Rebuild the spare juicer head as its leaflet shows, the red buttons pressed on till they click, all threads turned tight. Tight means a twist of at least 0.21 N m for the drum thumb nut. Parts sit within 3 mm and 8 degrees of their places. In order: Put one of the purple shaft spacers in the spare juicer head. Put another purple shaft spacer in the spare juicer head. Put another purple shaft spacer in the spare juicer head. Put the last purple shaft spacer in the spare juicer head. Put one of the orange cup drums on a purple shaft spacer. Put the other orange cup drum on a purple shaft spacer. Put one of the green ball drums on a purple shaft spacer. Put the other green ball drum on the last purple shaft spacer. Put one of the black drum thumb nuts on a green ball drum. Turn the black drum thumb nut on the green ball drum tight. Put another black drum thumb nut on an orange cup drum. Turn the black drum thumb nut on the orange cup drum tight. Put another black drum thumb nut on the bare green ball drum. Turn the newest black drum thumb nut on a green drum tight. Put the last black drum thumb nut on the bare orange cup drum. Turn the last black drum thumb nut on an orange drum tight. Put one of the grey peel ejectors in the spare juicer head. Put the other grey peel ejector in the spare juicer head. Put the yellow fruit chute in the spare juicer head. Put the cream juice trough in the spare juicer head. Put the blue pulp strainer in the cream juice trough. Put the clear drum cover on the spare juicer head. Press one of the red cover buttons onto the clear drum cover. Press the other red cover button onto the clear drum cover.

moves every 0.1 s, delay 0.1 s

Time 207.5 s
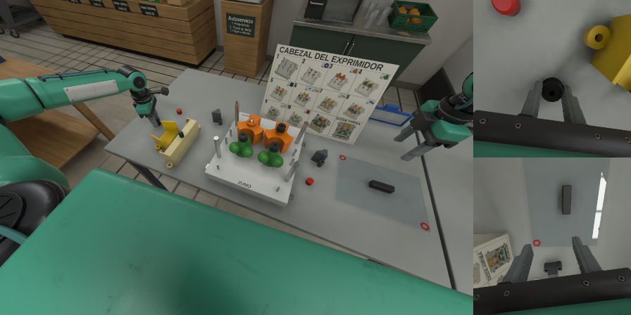C557 R621597319500600500477500403059e658535234 L408638386500600500510500400029e360555311

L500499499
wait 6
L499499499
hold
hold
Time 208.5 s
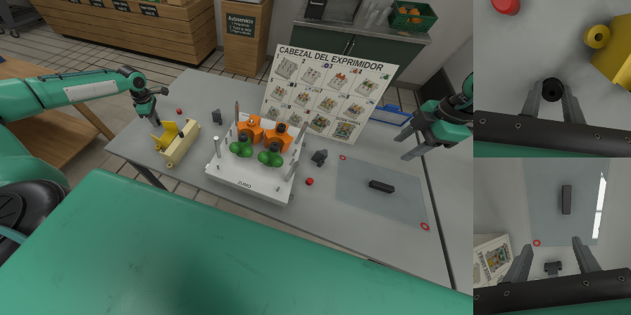C557 R621597319500600500477500403059e658535234 L408638386500600500510500400029e360555310

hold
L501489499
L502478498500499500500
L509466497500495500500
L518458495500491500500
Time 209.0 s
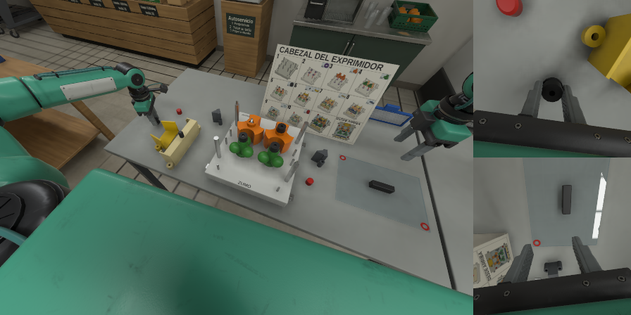C557 R621597319500600500477500403059e659535234 L408632386500600500511500401030e359554309

L529458492500486500500
L537463489500482500500e508490510
L543469487500479500500
L546473487500477500500
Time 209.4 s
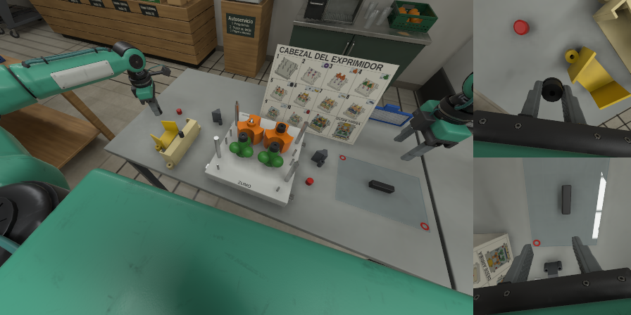C557 R621598319500600500477500403059e658535234 L422615382500600501534501406029e362551313

L548478486499476500500
L549481485499475499500
L549483486500475499500e522489524
L550485486500475500500
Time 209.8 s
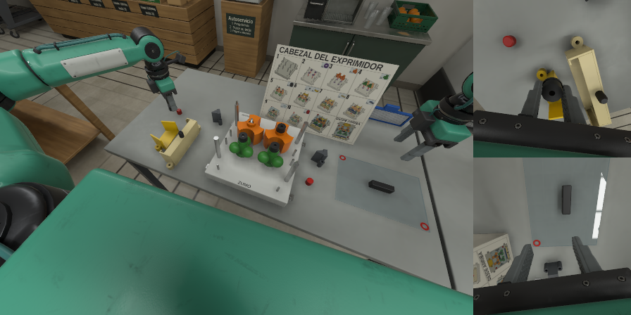C557 R621598319500600500477500403059e658535234 L443606377500600500566500425029e369547322

L551487485500474500500
L552489485500474499500
L551490485500474499500
L551492485500473500500e538489527
